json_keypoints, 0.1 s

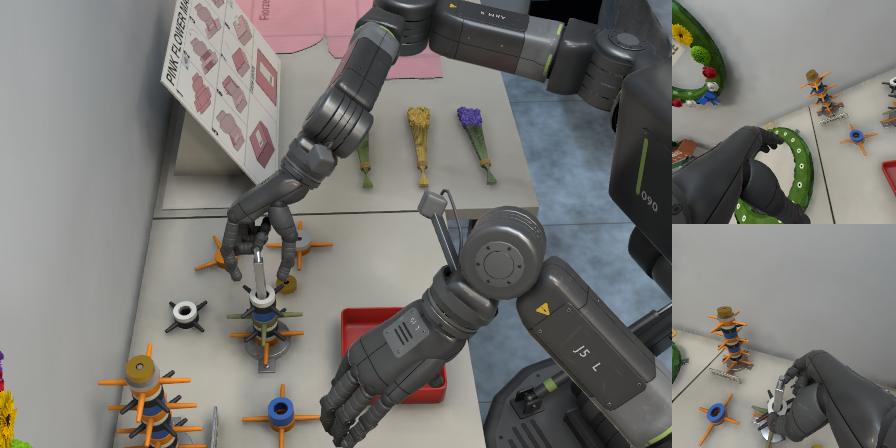R 648 -141 152, 19 46 -87, 92 -38 0, 29, tips 15 17 124, 15 77 125, 7 44 74, -10 40 66, -21 39 60. L 600 146 238, 0 0 -100, -100 0 0, 96, tips 15 12 123, 21 -106 124, 4 -106 125, -13 -107 122, -28 -104 102. Camera 811 560 973, -25 -65 -72, -93 37 -1
{"right": {"points": [625.1, -195.9, 255.6, 625.5, -131.3, 151.5, 670.5, -150.0, 151.5], "thumb": [14.8, 16.8, 124.2], "index": [14.8, 77.0, 125.4], "middle": [6.6, 44.0, 74.1], "ring": [-9.9, 40.1, 66.4], "little": [-21.2, 38.9, 59.7]}, "left": {"points": [600.0, 146.1, 358.2, 541.5, 146.1, 238.4, 657.5, 146.2, 237.9], "thumb": [15.1, 12.0, 123.1], "index": [21.1, -105.6, 124.2], "middle": [4.0, -106.2, 125.3], "ring": [-12.5, -106.9, 121.5], "little": [-28.1, -104.4, 102.2]}}

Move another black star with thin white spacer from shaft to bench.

{"right": {"points": [626.7, -195.8, 219.3, 624.5, -131.3, 115.2, 670.4, -148.4, 115.2], "thumb": [15.0, 16.9, 124.2], "middle": [6.2, 44.0, 73.6], "ring": [-10.1, 40.4, 65.9], "little": [-20.9, 38.8, 59.7]}, "left": {"points": [600.2, 146.2, 358.6, 541.7, 146.0, 238.8, 657.7, 146.1, 238.4]}}
